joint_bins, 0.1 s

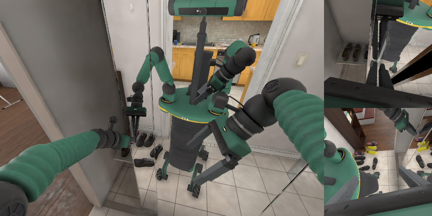R joints 6 -4 -2 91 35 98 87, 373 -97 1194, -1 58 -81, 100 -1 -2, 110. L joints 25 18 22 107 40 19 119, 634 165 1003, 67 -25 -70, -35 -93 0, 7. Torso joints 542. Base. Camera 118 -6 1548, 83 1 -56, 1 -100 -1

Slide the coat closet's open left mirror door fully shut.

128 128 128 128 128 128 128 255 129 126 129 130 130 126 127 0 128 128 128 128
